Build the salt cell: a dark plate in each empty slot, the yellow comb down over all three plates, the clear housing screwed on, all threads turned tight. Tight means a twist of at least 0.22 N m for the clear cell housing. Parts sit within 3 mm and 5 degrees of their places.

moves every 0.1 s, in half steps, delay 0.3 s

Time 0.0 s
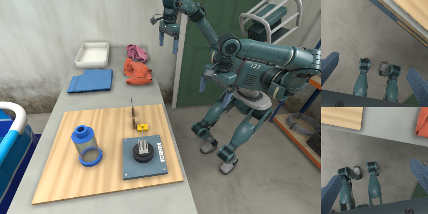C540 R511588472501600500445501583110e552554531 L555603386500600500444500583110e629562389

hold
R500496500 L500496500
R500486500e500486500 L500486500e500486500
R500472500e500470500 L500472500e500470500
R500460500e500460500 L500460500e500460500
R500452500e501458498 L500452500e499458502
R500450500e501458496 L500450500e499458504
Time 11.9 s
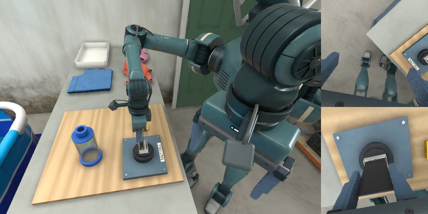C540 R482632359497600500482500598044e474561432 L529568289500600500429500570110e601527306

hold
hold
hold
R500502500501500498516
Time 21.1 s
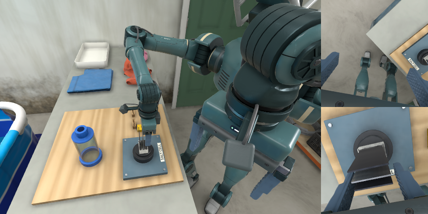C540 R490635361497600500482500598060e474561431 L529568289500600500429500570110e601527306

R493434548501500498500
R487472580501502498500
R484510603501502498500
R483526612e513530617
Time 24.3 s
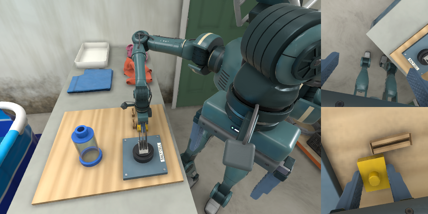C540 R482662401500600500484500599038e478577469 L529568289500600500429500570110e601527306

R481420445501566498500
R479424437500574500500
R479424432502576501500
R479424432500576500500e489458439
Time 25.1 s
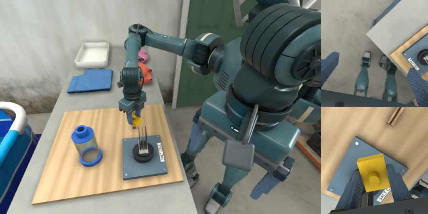C540 R475628378501600501568499573038e474564452 L529568289500600500429500570110e601527306

R485442450500560500500
R488458464500542500500
R493478481499522502500
hold
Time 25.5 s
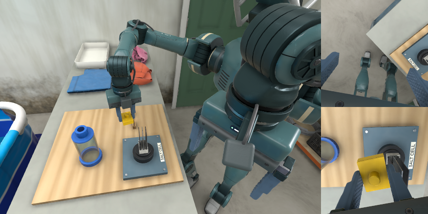C540 R470612365502600501596498527038e475557439 L529568289500600500429500570110e601527306

R500500500
R500500500500500500500
R503502499
R524512496
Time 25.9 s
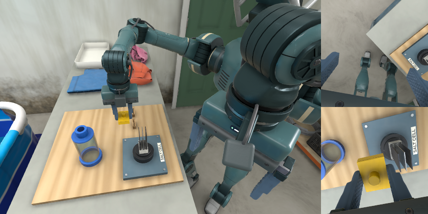C540 R469609362501600501598499517038e475556437 L529568289500600500429500570110e601527306

R546522494
R559526493e501498491
R562528492e501496487
R549528494
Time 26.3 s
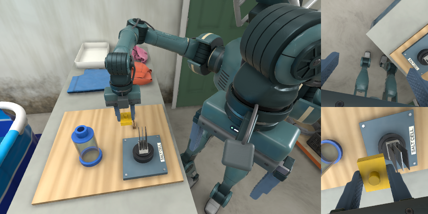C540 R475612362501600501598499517038e475556436 L529568289500600500429500570110e601527306

R532526494
R518526497
R507524500
R502524501
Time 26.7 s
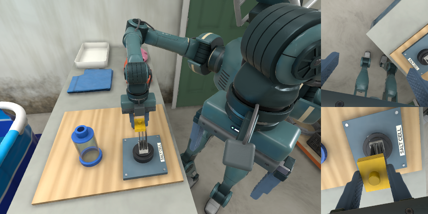C540 R485618360501600501598499517038e475556433 L529568289500600500429500570110e601527306

R500524500
R500522500
R500520500
R500512500
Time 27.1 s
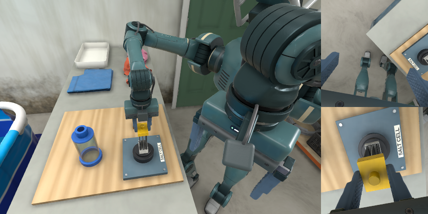C540 R486623360501600501598499517038e474558433 L529568289500600500429500570110e601527306

hold
hold
R500504500500500500516
R500502500
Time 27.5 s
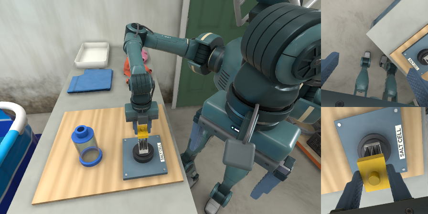C540 R486625360501600501598499517038e474559433 L529568289500600500429500570110e601527306

R500500500
hold
hold
hold
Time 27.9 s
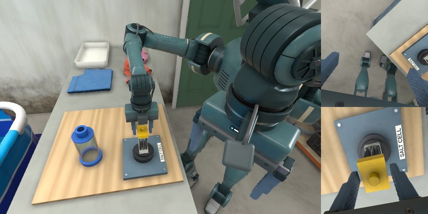C540 R486626360501600501598499517054e474559432 L529568289500600500429500570110e601527306

hold
hold
R500466500
R494434498500498500510
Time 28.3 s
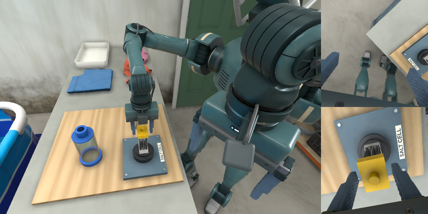C540 R486626360501600501598499517054e474559433 L529568289500600500429500570110e601527306

R471432498500484500500
R443446497501464498500
R409472494500444500500
R387496491500430500500e499510487
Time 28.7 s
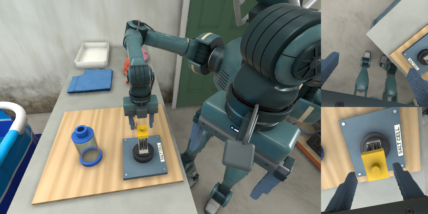C540 R484615360501600501597499522064e475556434 L529568289500600500429500570110e601527306

R378506491500424500500
R378508491499422502500
R379508492499422502500
R387508491499428502500
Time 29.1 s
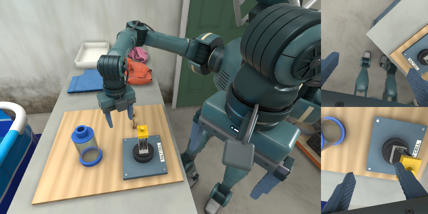C540 R460612358502600501575498566064e475558431 L529568289500600500429500570110e601527306

R408506491499442502500
R438504493501460503500
R469502497501478503500
hold
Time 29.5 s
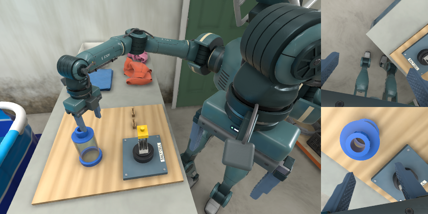C540 R437613357501600500533499594064e476562420 L529568289500600500429500570110e601527306

R498500499499500502500
hold
R498504499500500500491
R489524502
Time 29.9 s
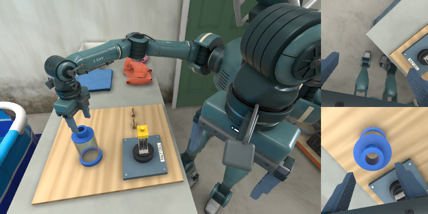C540 R432613356500600500524500597064e477563416 L529568289500600500429500570110e601527306

R479546503
R482556503
R492552502499500502460
R499530502499500502460
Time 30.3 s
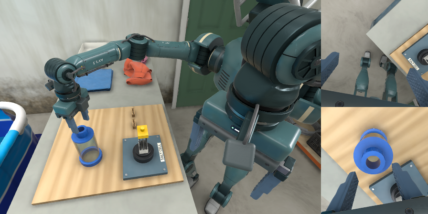C540 R430618357501600500524500597055e477566415 L529568289500600500429500570110e601527306

R502510501500500500460
R501502498500500500490
R501502498500500500490
R500502500500500500490
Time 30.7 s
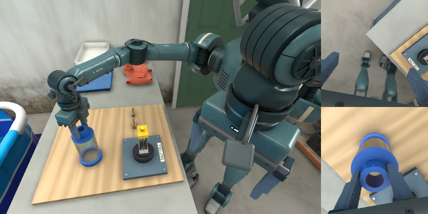C540 R429625357500600500524500597041e476569415 L529568289500600500429500570110e601527306

hold
hold
hold
hold
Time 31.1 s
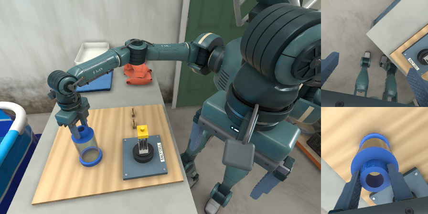C540 R429625357500600500524500597041e476569415 L529568289500600500429500570110e601527306

R503472499
R506440499500498500500
R517410499500490500500
R532400502500476500500
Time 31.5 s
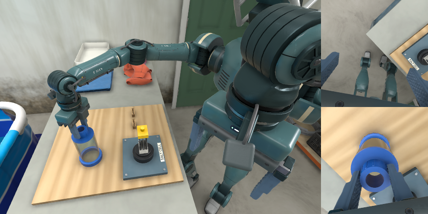C540 R429624357500600500524500597041e476568415 L529568289500600500429500570110e601527306

R547404504499456502500
R562414504500438500500
R571420505500432500500e504458534
R576420504498432499500e507458530
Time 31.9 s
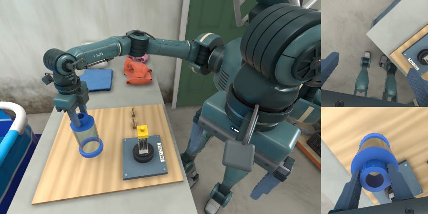C540 R436604357499600500504500600041e477559419 L529568289500600500429500570110e601527306

R579420506501442498500
R582420505501452498500
R590426503500454500500e513462518
R599438504498454499500e516456520
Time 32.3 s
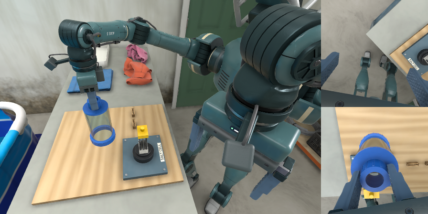C540 R454584358500600500453500588041e478550426 L529568289500600500429500570110e601527307

R603460507498454499500e513466518
R598480506500460500500e509482513
R581492504501468498500e504490505
R556498502501480498500
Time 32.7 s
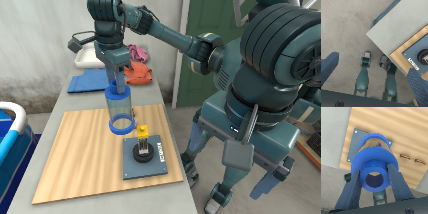C540 R476573360500600499425500566041e481542430 L529568289500600500429500570110e601527306

R529500499500490500500
hold
hold
hold
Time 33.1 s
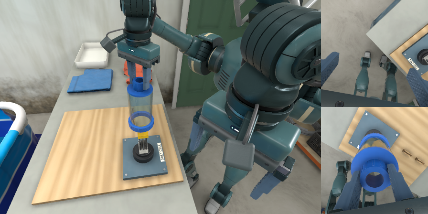C540 R486572360500600500417500556041e481541431 L529568289500600500429500570110e601527306

R500512500
R500528500
R498534499
R498532499
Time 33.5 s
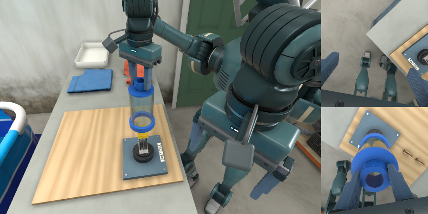C540 R486573360500600499417500556041e481541431 L529568289500600500429500570110e601527306

R500532500
R500534500501498498500
R500546500501486498500
R500560500500472500500e490524508
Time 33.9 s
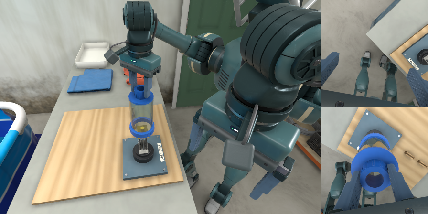C540 R486581360500600500417500556041e479545432 L529568289500600500429500570110e601527306

R500572500500464500500e487530509
R500576500500462500500e487534506
R500570500500466500500e490530505
R502558501500472500500
